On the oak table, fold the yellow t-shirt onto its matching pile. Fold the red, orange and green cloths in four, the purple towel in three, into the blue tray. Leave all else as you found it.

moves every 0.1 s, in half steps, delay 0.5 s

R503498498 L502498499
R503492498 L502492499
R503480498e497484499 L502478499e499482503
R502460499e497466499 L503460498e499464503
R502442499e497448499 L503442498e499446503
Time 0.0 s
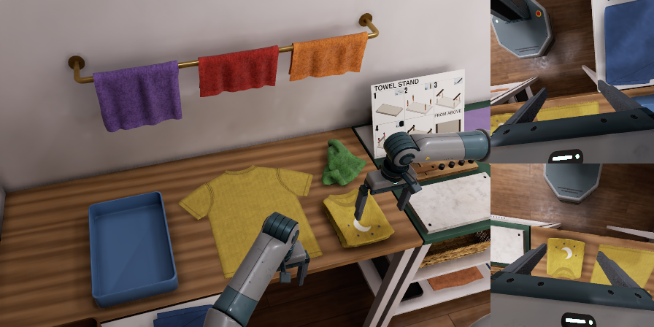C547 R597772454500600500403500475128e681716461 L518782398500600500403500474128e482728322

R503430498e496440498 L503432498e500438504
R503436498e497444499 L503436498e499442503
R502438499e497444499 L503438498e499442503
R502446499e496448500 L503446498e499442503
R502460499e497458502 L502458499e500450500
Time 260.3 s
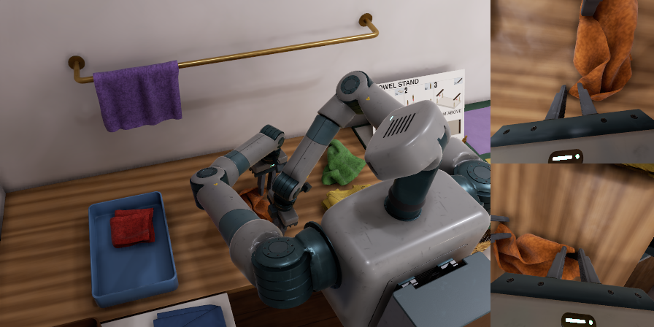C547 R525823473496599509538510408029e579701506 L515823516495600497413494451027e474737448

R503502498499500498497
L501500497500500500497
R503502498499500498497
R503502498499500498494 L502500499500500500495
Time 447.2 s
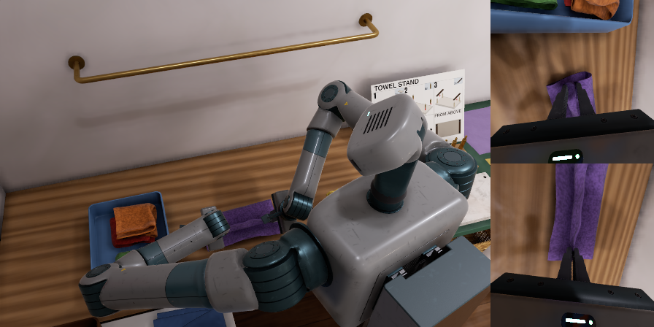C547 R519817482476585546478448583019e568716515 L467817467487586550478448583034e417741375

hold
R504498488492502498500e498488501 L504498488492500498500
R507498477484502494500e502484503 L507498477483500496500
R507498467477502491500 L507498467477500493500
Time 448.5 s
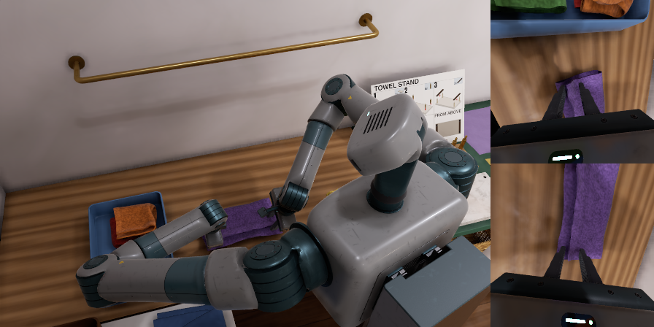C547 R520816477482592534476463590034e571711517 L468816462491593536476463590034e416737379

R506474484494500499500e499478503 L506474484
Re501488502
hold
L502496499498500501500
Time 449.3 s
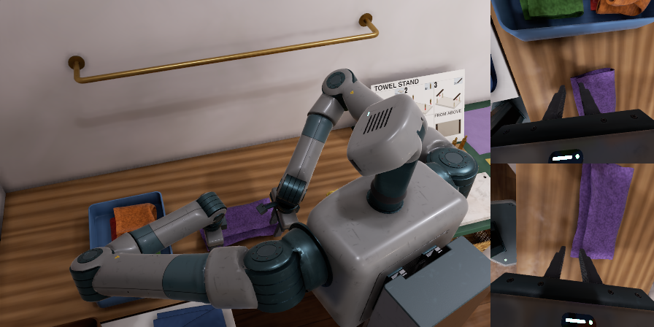C547 R522811466488598519475479594034e571707517 L470811452495598521475479594034e414731380

R524464504493502497500 L496488517497458488500
R528462506 L496486519496454486500
R527462505493500497500 L496486519496454486500
R527462505493500497500 L496486519494452487500
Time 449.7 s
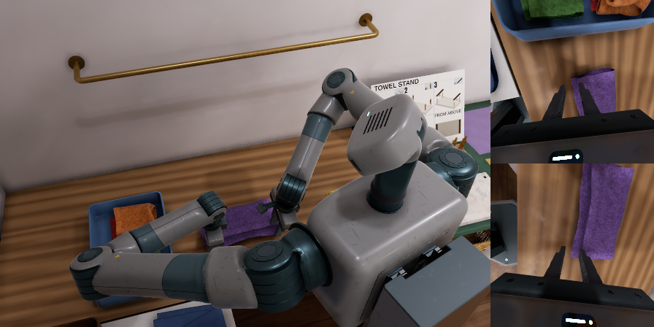C547 R522810466488598518475479594034e571707517 L470810451495598520475479595034e414731380

R527460505493500497500 L496486519494452487500
R527460505493500497500e531462511 L497486521496452486500
R527462509493500497500e532458513 L497488521496452486500
R527464509493500497500 L495492522494452487500
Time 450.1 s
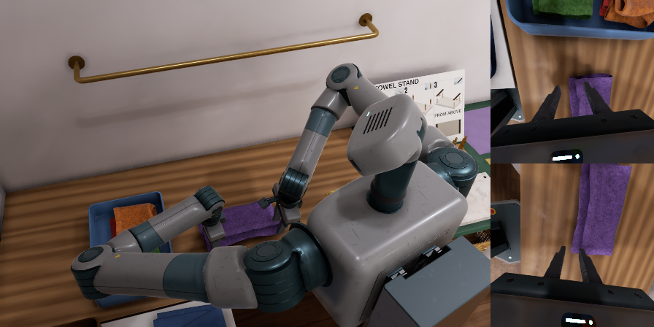C547 R525806467489598516475482595034e574703519 L469809454496598518457483588060e414731381

R527466513493498497500 L495496522493452488500
R528466518494498494500 L494498525492452491500
R529468520494498494500 L496502524492452491500
R527468521494498494500 L497502525492454491500
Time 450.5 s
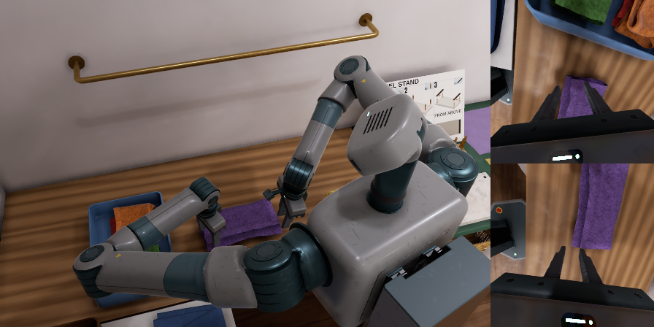C547 R528800468491599512475486596034e579697522 L468807457500599514434489574060e415732382

R527468521493498497500 L496504524491452489500
R527468521493498497500 L495502527491452489500
R527468521492498495500 L495502527491452489500
R528468522494498494500 L495504527492452491500
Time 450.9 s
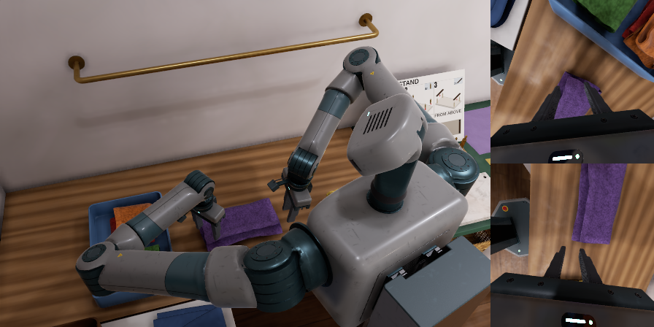C547 R533795470493599509474489596034e585691523 L467806461503599511416497554060e416734384

R529466524494496494500 L496506524494454490500e511510517
R534464528494496494500 L496510524494454490500e511508517
R543456534492494495500 L497518521495456492500
R550452542492494495500e588456501 L497526518493458493500
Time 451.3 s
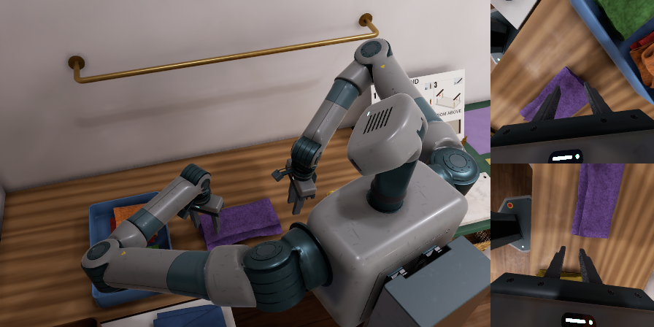C547 R537790473495600505473494596034e593686525 L466807465507600507405504530060e418736388

R555448546490492495500e595456497 L498534515493460493500
R554448544490492495500e590460493 L500534514494462494500
R541462531 L501526509497472495500
R524478516
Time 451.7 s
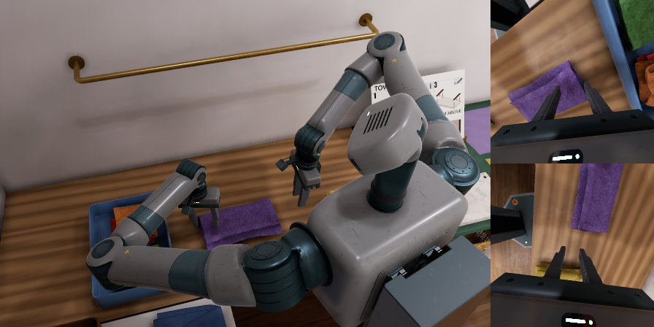C547 R540785477497600502471497596034e601681526 L466808469510599505401510508060e420737390

R510490505
hold
hold
hold
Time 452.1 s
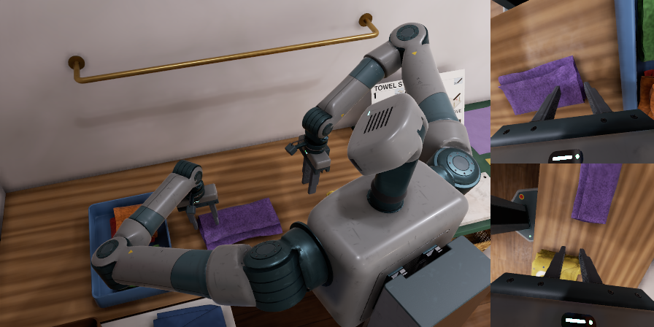C547 R549777484500600496467503594034e615674526 L465813472514599504403515481060e422740392

hold
hold
hold
R498500497
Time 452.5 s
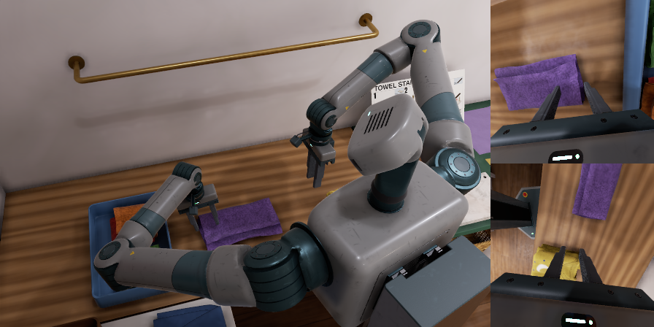C547 R552774487501600495466505594034e620672525 L465815473515599504405516475060e422742392

hold
hold
R501498497
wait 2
L501506497500500500504
L501514497
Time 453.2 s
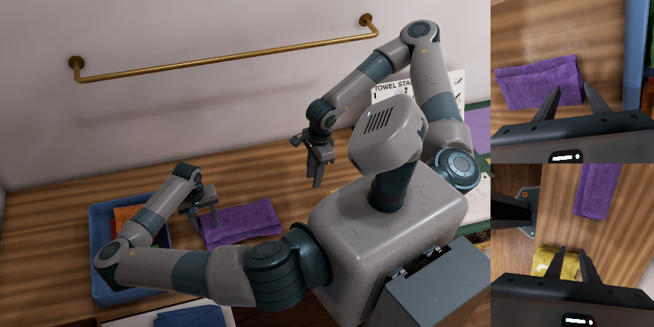C547 R552774486501600495466505594034e620672525 L465815473515599504405516475060e422742392

L501522497
L501522497
L501516497
hold
hold
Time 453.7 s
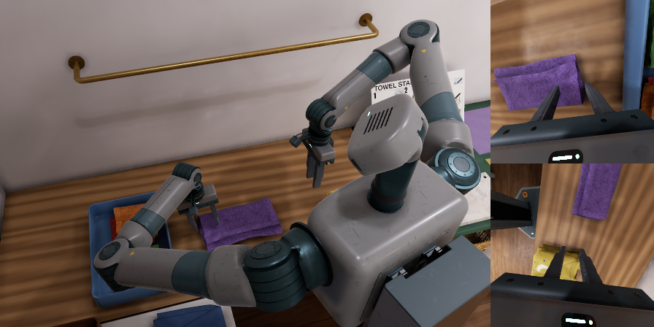C547 R552774486501600495466505594034e620672525 L465816473515599504405516475064e422742391

hold
hold
L501504497
L502508499
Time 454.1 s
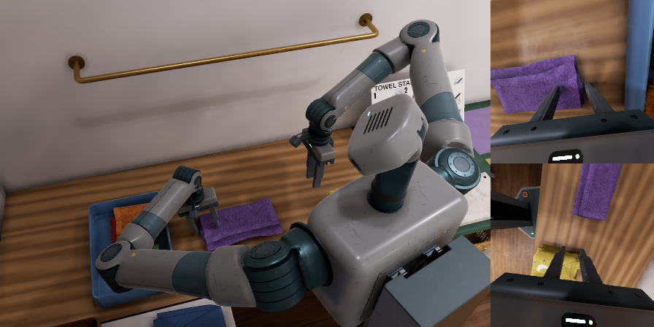C547 R552774486501600495466505594034e620672525 L465819473515599504405516475064e423744391

L502510499
L502512499
L501512497
L501512497
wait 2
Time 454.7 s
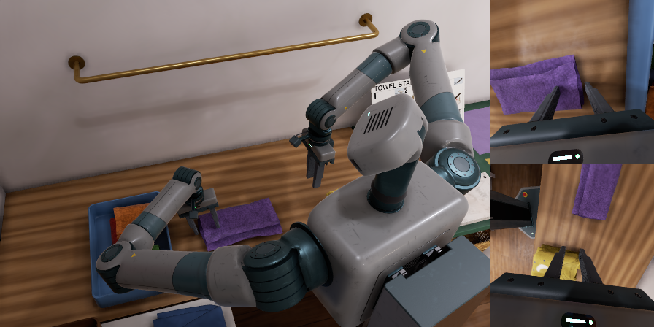C547 R552774486501600495466505594034e620672525 L465820473515599504405516475064e423744391

hold
L504502500500500500497
L507502500501500497496
L510502501501500494500
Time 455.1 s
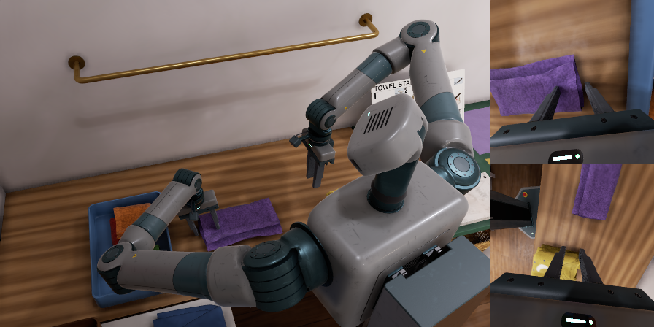C547 R552774486501600495466505594034e620672525 L465822473515599504405516475064e424745391

L510502501503500493497
L513502501502500492500
L513502501502500492497
L515502502502500492500
L515502502502500492497
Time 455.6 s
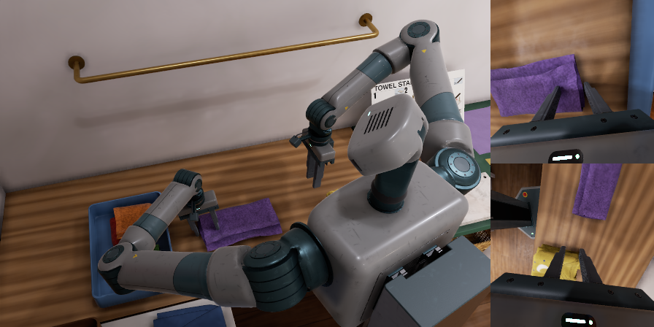C547 R552774486501600495466505594034e620672525 L465822473516599504405516475060e424745391

L518504503502500492500
L518504503502500492497
L518504503504502491500
L518504503504502491497
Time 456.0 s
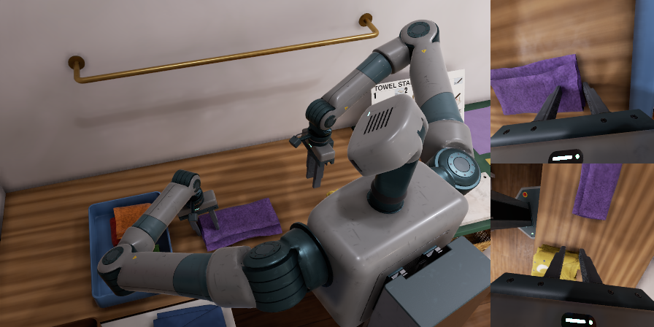C547 R551774486501600495466505594034e620672525 L466822473518598505405519474055e424746390

hold
L513504501501500494497
hold
L510504501501500497497
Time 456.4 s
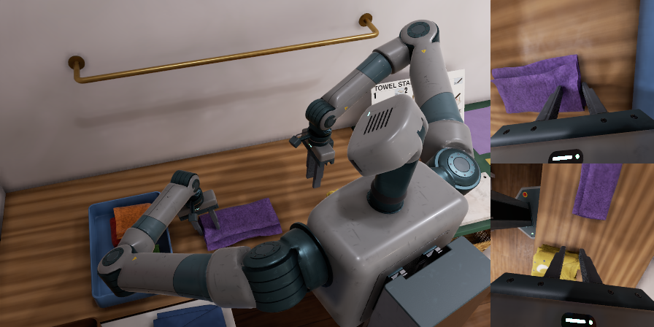C547 R551774486501600495466505594034e620672525 L467822473521598505406522474050e424746390

hold
L507504500501500497497
hold
L504504500501500497497
